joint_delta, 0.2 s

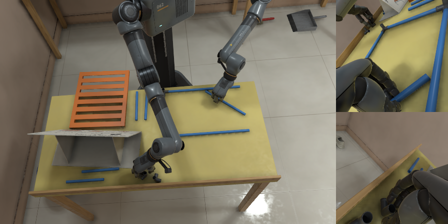R joints 46 13 25 39 -40 -90 96, 612 -500 814, 0 1 -100, -32 -95 -1, 26, tips 17 26 123, 26 69 124, 6 68 124, -13 40 66. L joints 57 55 -86 114 62 -32 3, 478 24 796, 1 0 -100, -29 96 0, 7, tips 16 -32 124, 24 -56 124, 6 -56 124, -13 -42 57. Torso joints 652. Base. Camera 1050 -575 2051, -45 23 -86, 55 83 -6

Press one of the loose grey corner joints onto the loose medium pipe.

R495502496507504516474494t501505499i500496500m500496499r500500499 L498498499496500503498493t503479493i499509497m500508496r500501501
